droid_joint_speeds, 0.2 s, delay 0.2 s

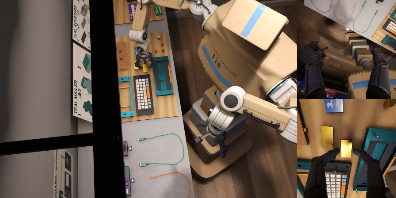R joints 66 67 -113 102 -48 -17 -34, 251 -437 30, -1 0 -100, -90 43 1, 34, tips 0 -25 146, 0 25 147. L joints 142 22 -112 99 -84 47 -110, 353 207 472, 0 0 -100, 0 -100 0, 126, tips 0 75 146, 0 -74 147. Torso joints 623. Base. Camera 721 395 1633, -21 -37 -91, -83 56 -3

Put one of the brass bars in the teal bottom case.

[-0.05, -0.03, -0.01, -0.06, 0.06, 0.01, -0.03, 0.73, 0.000, 0.000, 0.000, 0.000, 0.000, 0.000, 0.00, -0.01, 0.00, -0.01, 0.00, 0.00, 0.00, 0.00, 0.000, 0.000, 0.000, 0.000, 0.000, 0.000, 0.000, 0.000, 0.000, 0.00]
